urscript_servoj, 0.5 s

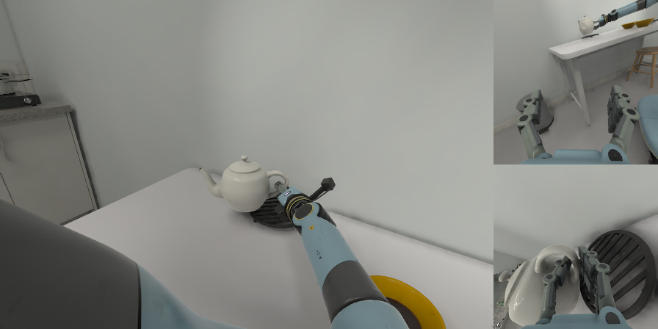R joints 8 47 77 -81 10 3, 614 -570 89, 98 -2 -20, -18 -55 -82, 11. L joints 13 35 52 -57 88 -127, 454 354 -17, 37 -92 -10, -91 -34 -25, 104. Torso joints 368. Camera 19 -361 441, 90 -17 -40, -18 -98 0
servoj([0.1330, 0.8172, 1.3468, -1.4138, 0.1729, 0.0596]) # right
rq_move(228) # right
servoj([0.2289, 0.6145, 0.9050, -0.9990, 1.5428, -2.2104]) # left
rq_move(0) # left
set_torso([0.368])

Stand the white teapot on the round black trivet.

servoj([0.1543, 0.8783, 1.1663, -0.7881, 0.1810, -0.4791]) # right
rq_move(255) # right
servoj([0.2282, 0.6150, 0.9034, -0.9977, 1.5439, -2.2125]) # left
